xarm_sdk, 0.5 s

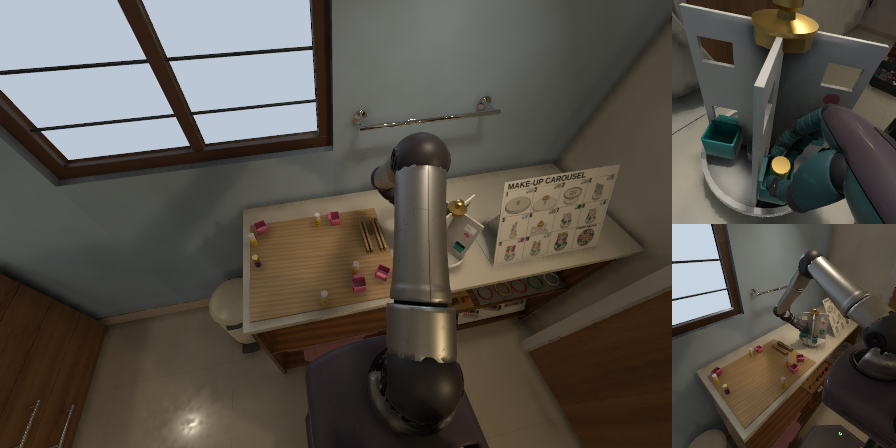R 519 -275 112, 10 -47 -88, -94 -33 7, 17, tips 15 31 125, 24 62 125, 6 64 125, -10 42 60, -21 41 54. Base. Head -11 52. Camera 17 138 852, 60 -12 -79, -20 -98 0
arm.set_servo_cartesian([519.3, -274.6, 111.5, 175.4, -28.3, -68.7])
arm.set_gripper_position(151)
arm.move_thumb(15.5, 30.9, 124.5)
arm.move_index(24.2, 62.4, 125.2)
arm.move_middle(6.5, 63.5, 125.5)
arm.move_ring(-10.0, 41.7, 59.7)
arm.move_little(-21.2, 41.0, 54.1)
base.move(0.0, 0.0, 0.0)
head.move(-11.4, 52.0)

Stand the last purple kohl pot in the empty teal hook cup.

arm.set_servo_cartesian([519.2, -274.7, 111.3, 175.3, -28.3, -68.4])
arm.set_gripper_position(283)
arm.move_thumb(15.4, 23.1, 124.5)
arm.move_index(24.2, 70.2, 125.2)
arm.move_middle(6.5, 69.6, 125.5)
arm.move_ring(-10.0, 41.7, 61.7)
arm.move_little(-21.2, 39.9, 58.3)
head.move(-11.2, 52.0)
